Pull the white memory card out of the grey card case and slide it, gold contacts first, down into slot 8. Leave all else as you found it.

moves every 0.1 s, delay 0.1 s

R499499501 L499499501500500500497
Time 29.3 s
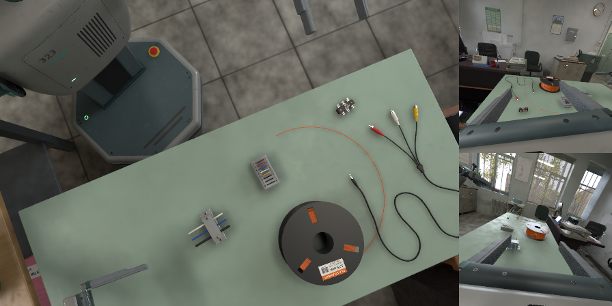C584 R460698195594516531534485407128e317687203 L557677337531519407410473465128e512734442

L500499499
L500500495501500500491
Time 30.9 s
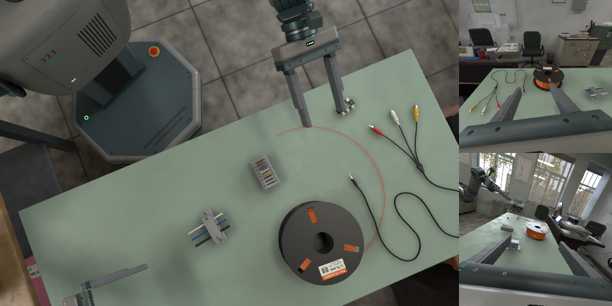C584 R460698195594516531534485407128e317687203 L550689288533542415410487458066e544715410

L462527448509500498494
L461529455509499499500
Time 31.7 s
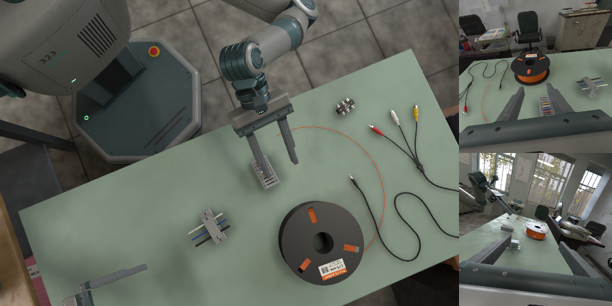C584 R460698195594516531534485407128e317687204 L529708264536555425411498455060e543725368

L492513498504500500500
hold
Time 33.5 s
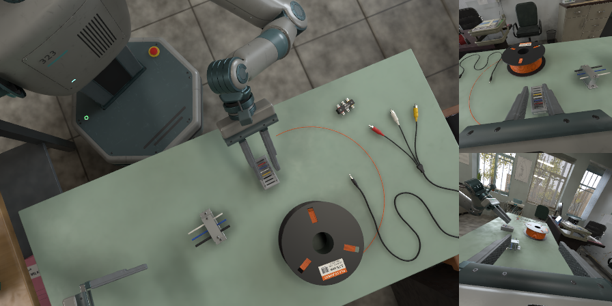C584 R460698195594515531534485407128e317687204 L524722263537558427411500455037e537733368

L500511502
hold
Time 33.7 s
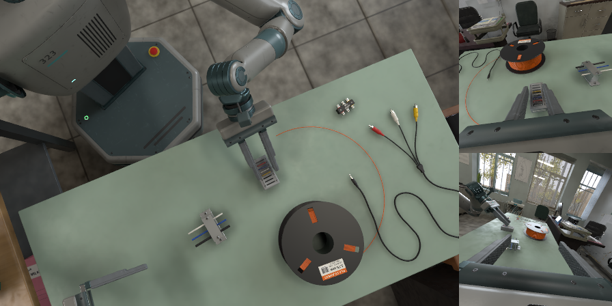C584 R460698195594515531534485407128e317687204 L524725263537558428411500455037e536735370

R500499501 L500501501
hold
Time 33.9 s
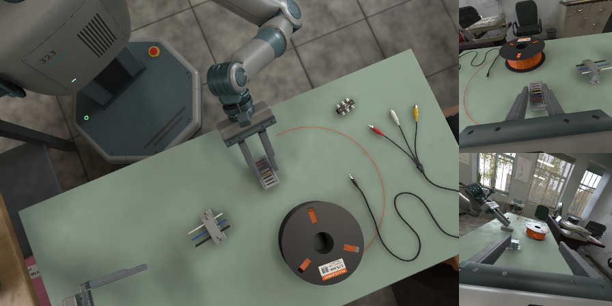C584 R460698195594515531534485407128e317687204 L524726263537558427411500455037e535736371

hold
L499499501499500500463
hold
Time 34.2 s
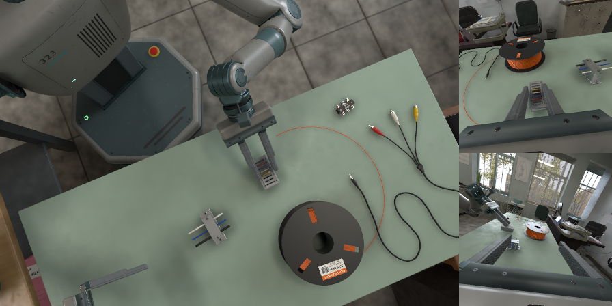C584 R460698195594515531534485407128e317687204 L524727263537558427411500455037e535736371

hold
L500499501500500500500
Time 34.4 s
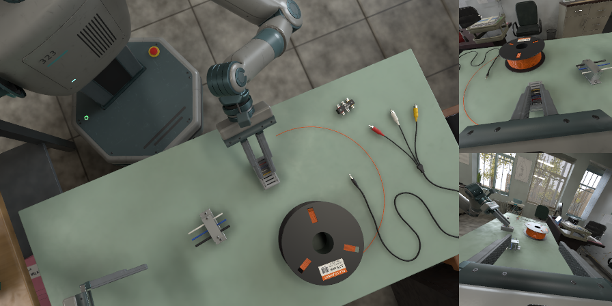C584 R460698195594515531534485407128e317687204 L523727263537558427411500455023e535736371

L500498501
L500496501
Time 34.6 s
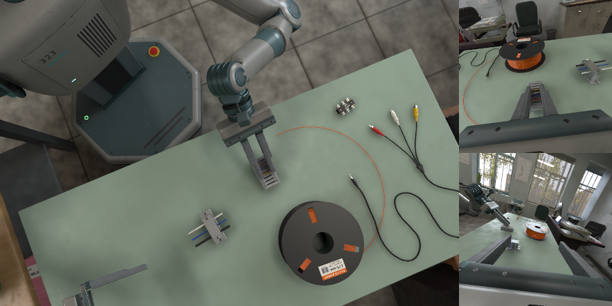C584 R460698195594515531534485407128e317687203 L523726263537558427411500455023e535736371

L500492501
L500487502
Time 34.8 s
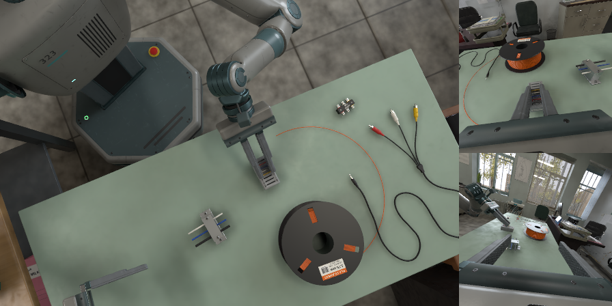C584 R460698195594515531534485407128e317687203 L523726263537558427411500455023e535736371

L500483502
L500480501
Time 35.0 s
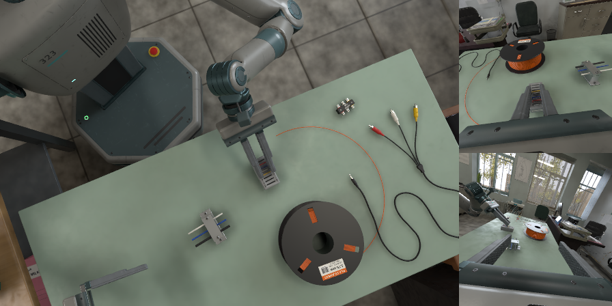C584 R460698195594515531534485407128e317687204 L523724263537558427411500455023e535735370

L500480501
L500481501
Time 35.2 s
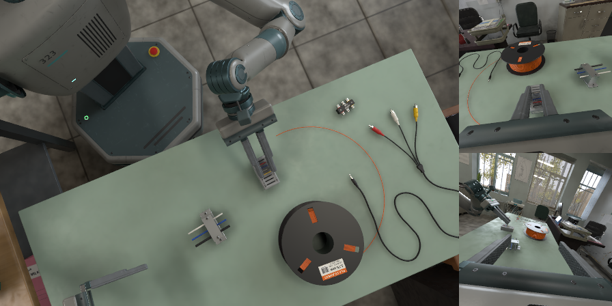C584 R460698195594515531534485407128e317687204 L523721263537558427411500455023e536734368

L501485499
L503490495
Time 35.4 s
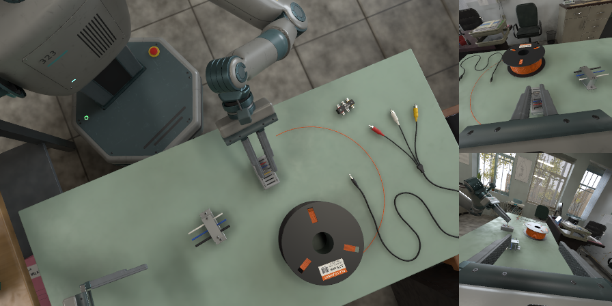C584 R460698195594515531534485407128e317687204 L523718263537558427411500455023e538732365

L507493489
L509497484
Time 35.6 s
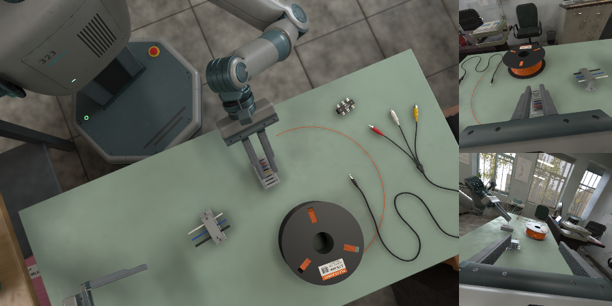C584 R460698195594515531534485407128e317687204 L524717262537558427411500455023e538731364

L510500483
L509502484
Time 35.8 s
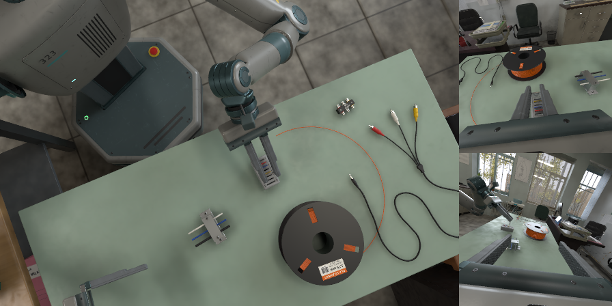C584 R460698195594515531534485407128e317687204 L525716259537558427411500455023e538730363

L507505489
L504508494
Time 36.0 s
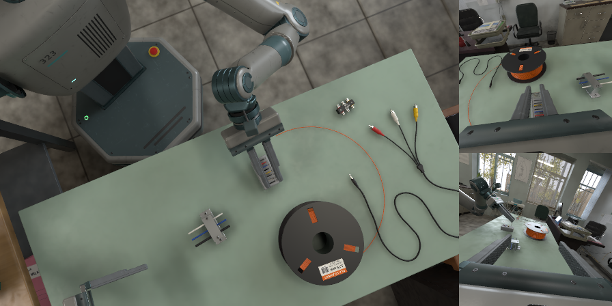C584 R460698195594515531534485407128e317687204 L527717256537558427411500454023e538730361

L501508498
hold
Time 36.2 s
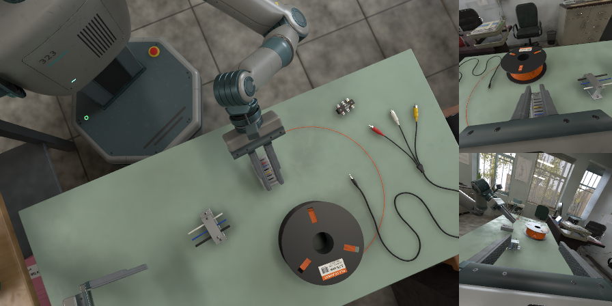C584 R460698195594515531534485407128e317687203 L527718255537558427411500455023e538731361

L500502501
hold
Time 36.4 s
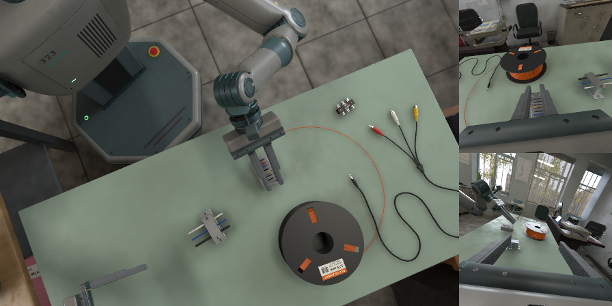C584 R460698195594515531534485407128e317687203 L527719255537558427411500455023e537732362

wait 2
L500501501
hold
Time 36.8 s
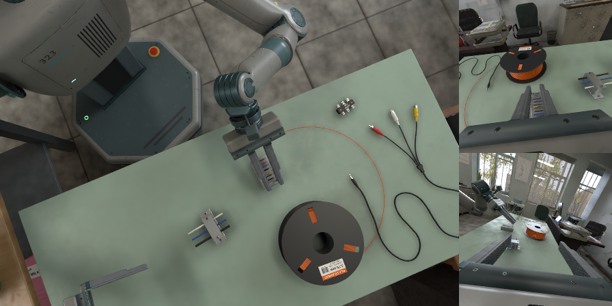C584 R460698195594515531534485407128e317687204 L527720255537558427411500455023e537732362

L500503501
L500503501
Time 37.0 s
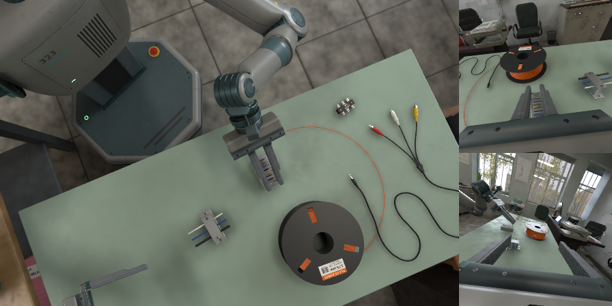C584 R460698195594515531534485407128e317687204 L527720255537558427411500455023e537732362

L500505501
L500507501
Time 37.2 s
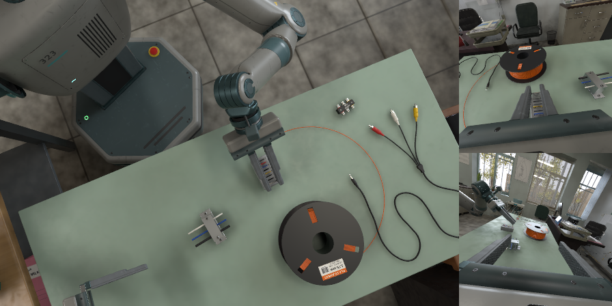C584 R460698195594515531534485407128e317687203 L527721255537558427411500455023e537732362

L501510501
L500511502
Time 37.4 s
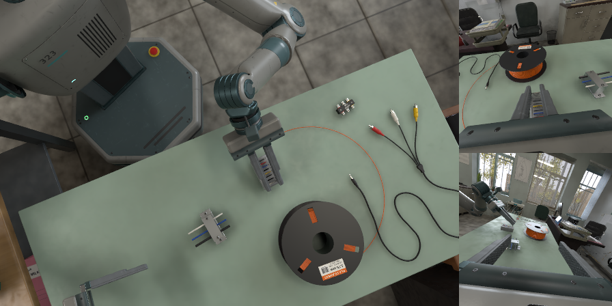C584 R460698195594515531534485407128e317687204 L527722255537558427411500455023e536733363

L500511502
L500510502
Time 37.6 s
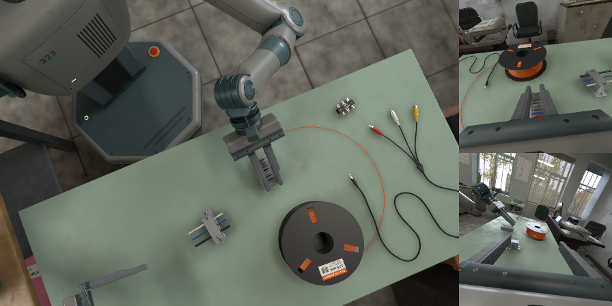C584 R460698195594515531534485407128e317687204 L528723255537558427411500454023e536734364

L500507501
L500505501
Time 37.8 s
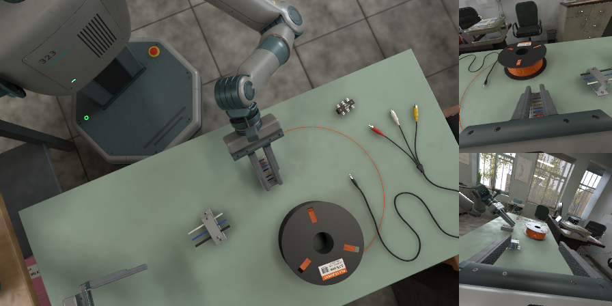C584 R460698195594515531534485407128e317687204 L528725255537558427411500454023e535735365

hold
hold
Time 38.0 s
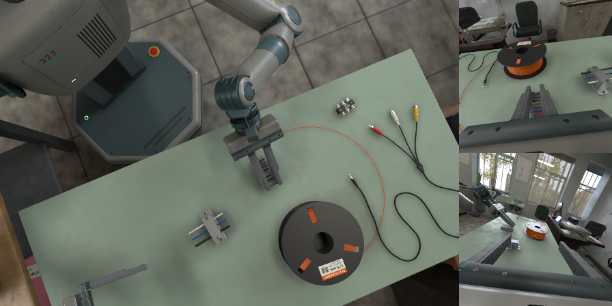C584 R460698195594515531534485407128e317687204 L528726255537558427411500454023e535735366

hold
hold
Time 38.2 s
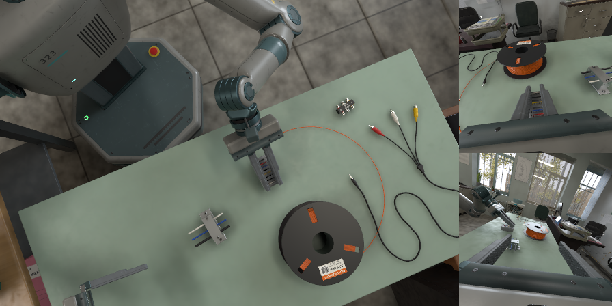C584 R460698195594515531534485407128e317687204 L528727255537558427411500455023e535736366

L500499501500500500514
hold
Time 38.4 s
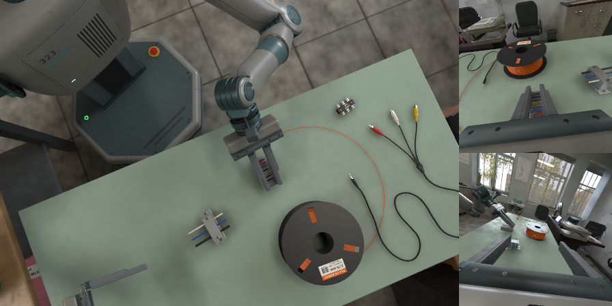C584 R460698195594515531534485407128e317687204 L528727255537558427411500455028e535736366

hold
hold
L499493501500500500518e504494497
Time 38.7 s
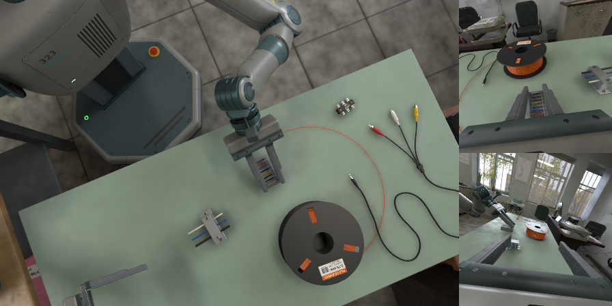C584 R460698195594515531534485407128e317687204 L528727255537558427411500455037e535736366

L499483502
L498467505500500500524
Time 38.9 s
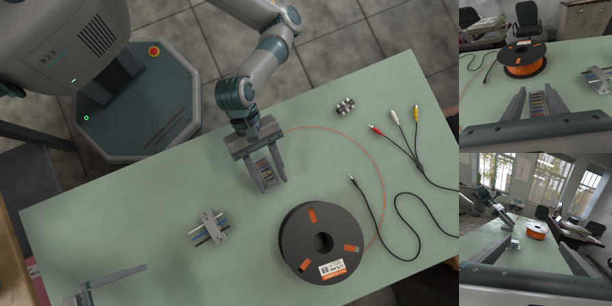C584 R460698195594515531534485407128e317687204 L528727255537558427411500455054e535735366

L496450509e517471478
L492440515500500500521e529452479
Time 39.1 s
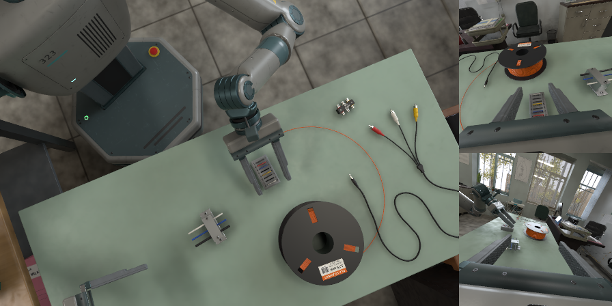C584 R460698195594515531534485407128e317687204 L527723255537558427411500454079e536733364

L489436520e539433486
L489443523e539427495
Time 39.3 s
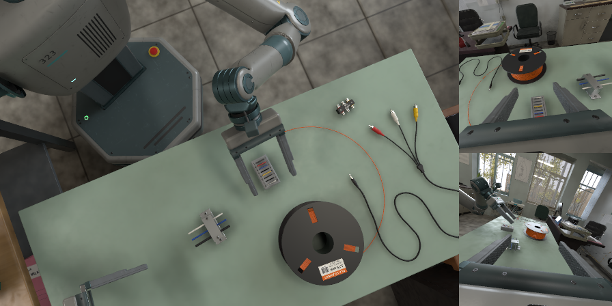C584 R460698195594515531534485407128e317687204 L526714257537558427411500455100e540727360

L490456521e532434501
L493471516e522452504
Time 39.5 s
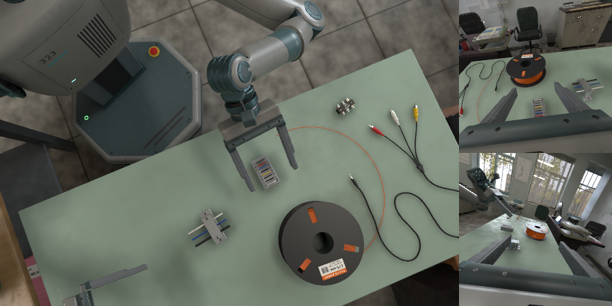C584 R460698195594515531534485407128e317687204 L525704260537557427411500454100e546715359

hold
L498493505
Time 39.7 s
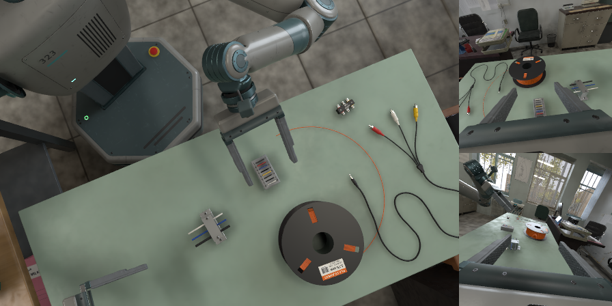C584 R460698195594515531534485407128e317687204 L523698263538557427411500454100e551706359

hold
hold
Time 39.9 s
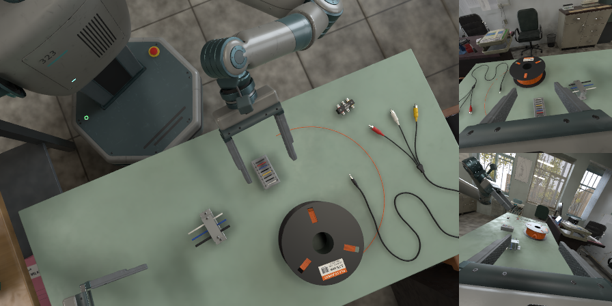C584 R460698195594515531534485407128e317687204 L523697264537558427411500454100e552703359

hold
hold
